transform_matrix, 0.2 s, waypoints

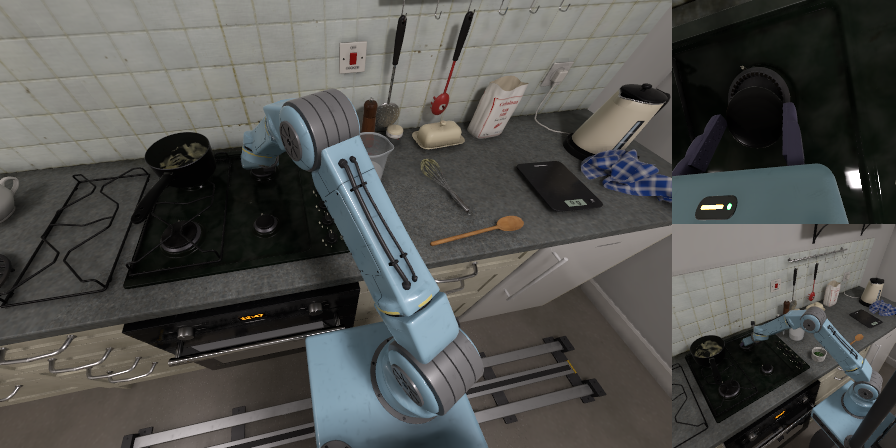R 714 253 49, 63 -3 -78, -2 -100 1, 69. Base. Camera 13 171 597, 60 -11 -79, -19 -98 0
matrix: 0.777 -0.024 0.629 0.714 -0.011 -1.000 -0.025 0.253 0.630 0.013 -0.777 0.049; gripper: 0.069
base: 0.000 0.000 0.000

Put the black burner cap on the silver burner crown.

matrix: 0.777 -0.024 0.629 0.725 -0.011 -1.000 -0.025 0.253 0.630 0.012 -0.777 0.047; gripper: 0.060
